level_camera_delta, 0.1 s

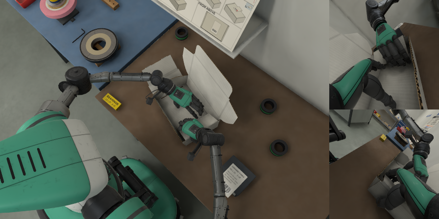R -14 1153 329, -3 100 4, -70 -5 71, 66, tips 15 14 124, 22 96 125, 4 94 126, -12 91 121, -28 104 103. L -14 1150 445, 26 95 -16, -79 31 52, 96, tips 14 14 122, 23 -96 127, 4 -106 125, -12 -107 121, -28 -105 102. Base. Camera 1183, -10 92 37, 99 11 0

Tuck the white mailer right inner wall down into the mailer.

R505501503501516499484t499512499i500496501m500500500r500498500l500500500 L500506506495490495500t501498501i499492498m500500500r500501500l500500500 B500500500
